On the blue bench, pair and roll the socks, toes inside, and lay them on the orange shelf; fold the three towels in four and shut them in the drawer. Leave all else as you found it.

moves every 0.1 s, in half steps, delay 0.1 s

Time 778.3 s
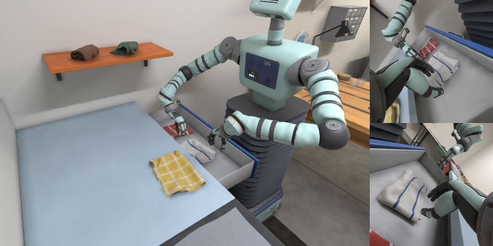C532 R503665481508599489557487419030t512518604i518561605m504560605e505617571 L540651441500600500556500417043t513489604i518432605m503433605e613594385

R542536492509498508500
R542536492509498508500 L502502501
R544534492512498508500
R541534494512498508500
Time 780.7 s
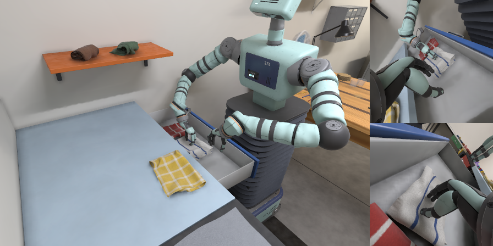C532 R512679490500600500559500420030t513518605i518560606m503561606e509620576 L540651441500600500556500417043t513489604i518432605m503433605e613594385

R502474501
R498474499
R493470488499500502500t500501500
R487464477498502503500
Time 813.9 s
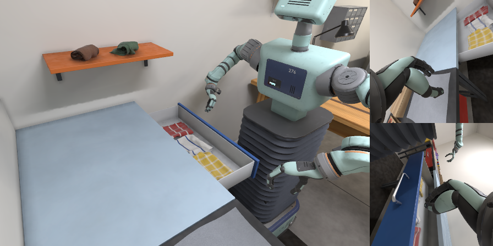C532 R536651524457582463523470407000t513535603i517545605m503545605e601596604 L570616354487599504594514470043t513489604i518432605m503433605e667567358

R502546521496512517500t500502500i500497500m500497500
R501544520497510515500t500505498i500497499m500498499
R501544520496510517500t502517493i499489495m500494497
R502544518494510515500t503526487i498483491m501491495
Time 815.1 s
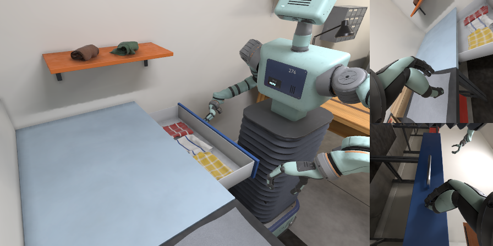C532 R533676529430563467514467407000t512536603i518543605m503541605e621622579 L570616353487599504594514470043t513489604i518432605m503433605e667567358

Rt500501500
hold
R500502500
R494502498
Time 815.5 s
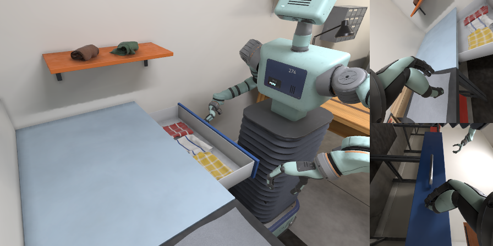C532 R533676529430564467514467407000t512536603i518543605m503542605e621622580 L570616353487599504594514470043t513489604i518432605m503433605e667567358

R487502494499500502500
R487502491
R487502491e485504507
R485502490
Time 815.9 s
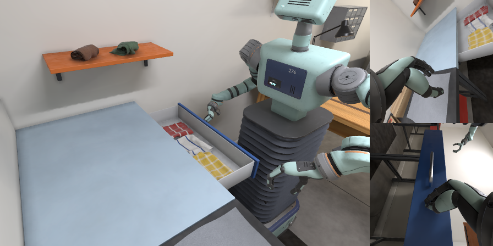C532 R530676528430563467514467407000t512536603i518543605m503542605e618623580 L570616353487599504594514470043t513489604i518432605m503433605e667567358

R485502490
R481502489
R476502486m500501500
R469502481500502500500
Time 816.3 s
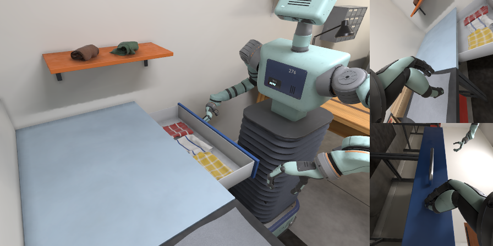C532 R528676525430563467515467407000t513535604i518543605m504536602e615625580 L571616354487599504594514470043t513489604i518432605m503433605e667567358

R462502478i500498499
R455502474
R450502470t500502499
R447502468
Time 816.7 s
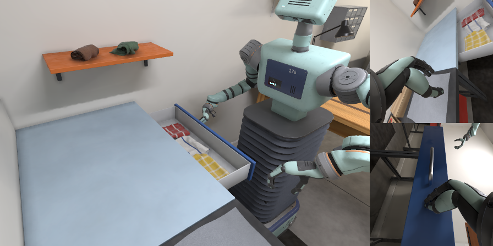C532 R521676520429563467514467407000t513534604i518543605m504536601e609628580 L571616354487599504594514470043t513489604i518432605m503433605e667567358

R447502468
R448502469e442512503
R448502469
R447502471m499507504
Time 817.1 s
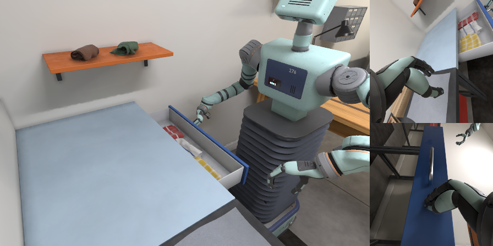C532 R512676514429563467514467407000t513534603i518543605m504535601e598631580 L571616354487599504594514470043t513489604i518432605m503433605e667567358

R448502469
R448502469
R447502471
R447502468t500502499
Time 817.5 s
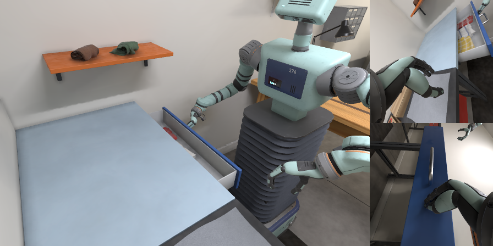C532 R503676508429563467514467407000t513534603i518543605m504535601e589634578 L571616354487599504594514470043t513489604i518432605m503433605e667567358

R447502468
R447502471
R447502471
R448502469
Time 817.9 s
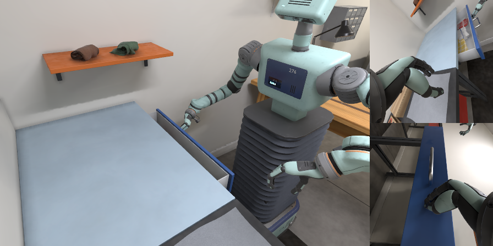C532 R494676502429563467514467407000t513534603i518543605m504535601e579636574 L571616354487599504594514470043t513489604i518432605m503433605e667567358

R448502469
R448502469e441502483
R447502471
R455502476
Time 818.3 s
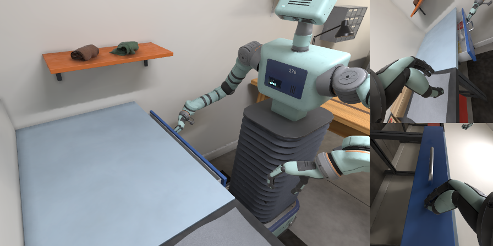C532 R485676496429563467514467407000t513534603i518543605m504535601e569637571 L571616354487599504594514470043t513489604i518432605m503433605e667567358

R465502481m498508504
R470502484
R469500486
R469500486
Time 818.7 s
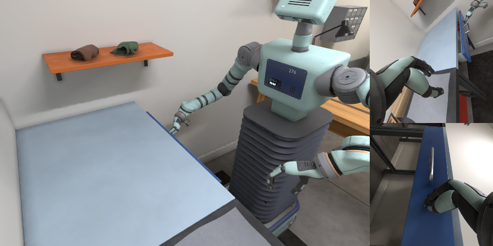C532 R481676493429563467514467407000t513534603i518543605m504534601e565638568 L571616354487599504594514470043t513489604i518432605m503433605e667567358

R470502484
R478502490
hold
hold
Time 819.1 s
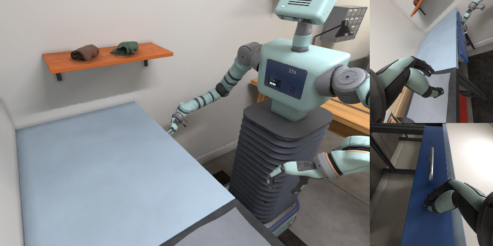C532 R478676491429563467514467407000t513534603i518543605m504534601e562638566 L571616354487599504594514470043t513489604i518432605m503433605e667567358

R485502494t501502499
R480502491
R476502488
R476502488
R476502488
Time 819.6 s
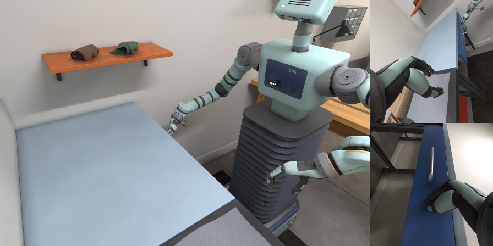C532 R476676490429563467514467407000t514534603i518543605m504534600e560638564 L571616354487599504594514470043t513489604i518432605m503433605e667567358

R476502488
R478502490
R478502490t500502500
R477504491
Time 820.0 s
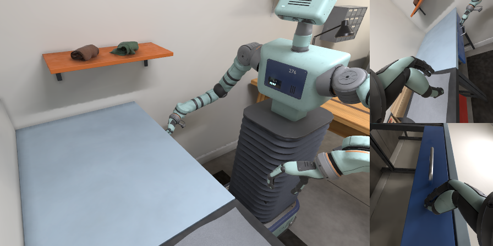C532 R473676488429563467514467407000t514534603i518543605m504534600e558639562 L571616354487599504594514470043t513489604i518432605m503433605e667567358

R478504492
R480502491
R480502491t500502499
hold
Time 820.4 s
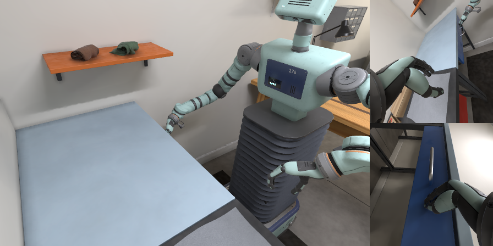C532 R472676486429563467514467407000t514534603i518543605m504534600e556639560 L571616354487599504594514470043t513489604i518432605m503433605e667567358

hold
hold
R486504495
R485504494
R483504496
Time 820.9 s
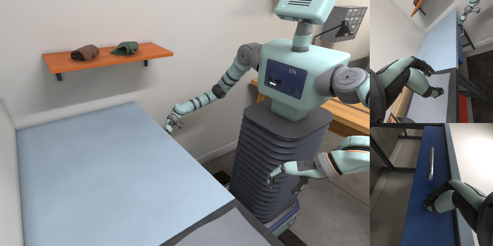C532 R471676486429563467514467407000t514534603i518543605m504533600e556639560 L571616354487599504594514470043t513489604i518432605m503433605e667567358

R482504495
hold
hold
R497504505
R510502517
